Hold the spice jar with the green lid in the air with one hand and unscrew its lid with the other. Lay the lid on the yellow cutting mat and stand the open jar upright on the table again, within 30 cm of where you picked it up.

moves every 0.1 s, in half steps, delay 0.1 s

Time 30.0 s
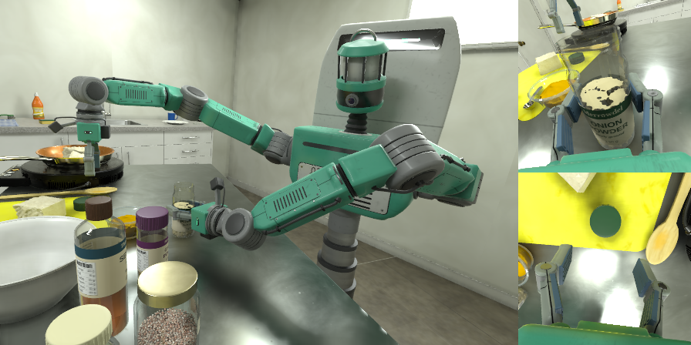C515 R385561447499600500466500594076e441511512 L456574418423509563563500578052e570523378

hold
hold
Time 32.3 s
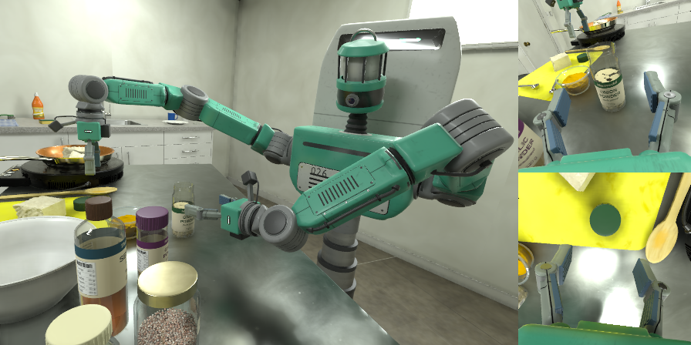C515 R385560447500600500466500594076e441511512 L474564403423509563563500578088e586510367

hold
L504498500
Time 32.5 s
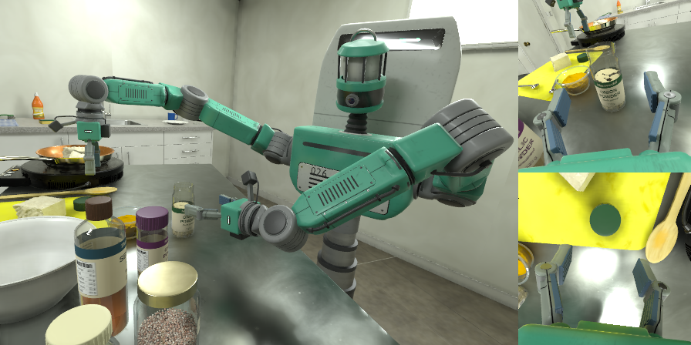C515 R385560447500600500466500594076e441511512 L474564404423509563563500578088e586510367

hold
hold
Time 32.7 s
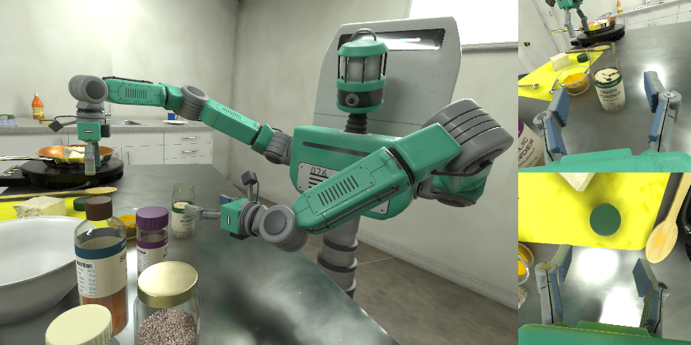C515 R385560447500600500466500594076e441511512 L474564404423509563563500578088e586510367

done
